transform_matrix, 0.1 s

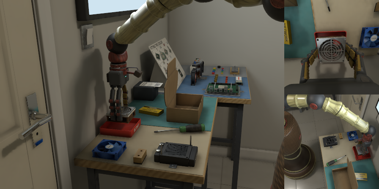R 806 -108 80, 0 0 -100, -30 95 0, 91. Camera 104 754 506, 54 -78 -30, -83 -56 -3
matrix: -0.955 -0.298 -0.003 0.806 -0.298 0.955 -0.004 -0.108 0.004 -0.002 -1.000 0.080; gripper: 0.091

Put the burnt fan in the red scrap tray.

matrix: -0.954 -0.298 0.005 0.811 -0.298 0.954 -0.006 -0.109 -0.003 -0.007 -1.000 0.076; gripper: 0.084
